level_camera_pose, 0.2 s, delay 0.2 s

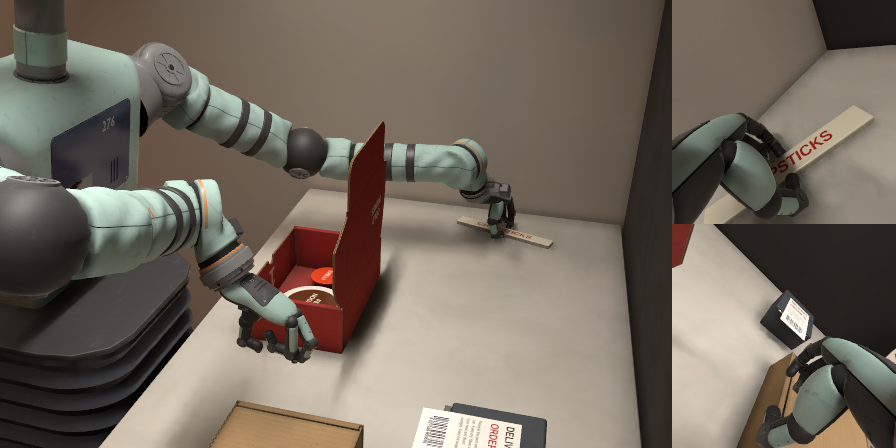R -71 546 749, 0 100 0, 90 0 -44, 24, tips 13 14 91, 14 64 91, 5 36 62. L 328 669 1320, 22 97 -14, -57 1 -82, 12, tips 14 -21 91, 15 -55 92, 5 -37 54. Base. Camera 1467, 0 44 90, 100 0 0
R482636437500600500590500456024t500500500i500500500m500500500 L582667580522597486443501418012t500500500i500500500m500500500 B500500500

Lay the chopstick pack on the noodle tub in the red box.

L582664580522597486443501418000t500497499i501506498m500500499
